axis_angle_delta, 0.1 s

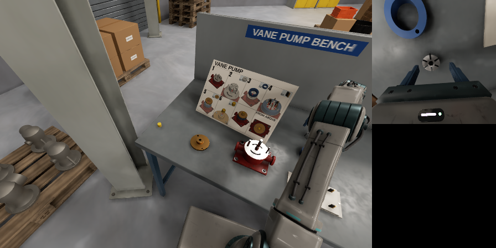R 691 -260 924, -1 0 -100, 47 88 0, 78. Base. Camera -1 176 1515, 64 22 -74, 32 -95 0

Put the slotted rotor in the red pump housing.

position: -0.2 -0.8 -0.4; rotation: -0.93 -0.33 0.17 0.1
base: 0.0 0.0 0.0
